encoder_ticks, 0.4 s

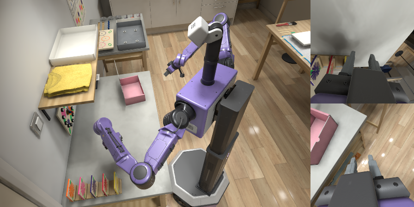R joints 143 47 19 135 -116 -51 111, 480 -241 123, 57 -1 -82, -2 -100 0, 34. L joints 125 105 52 119 -39 -138 30, 298 453 117, -32 -4 -95, -62 -75 24, 40. Torso joints 745. Base. Camera -260 745 1150, 45 -50 -74, -78 -62 -6
3678,2588,2263,3580,730,1473,3314,34,3470,3244,2637,3407,1605,476,2390,40,745,0,0,2048

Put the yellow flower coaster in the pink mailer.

3679,2587,2263,3579,732,1473,3313,34,3342,3434,2819,3471,1431,389,2246,40,745,0,0,2048
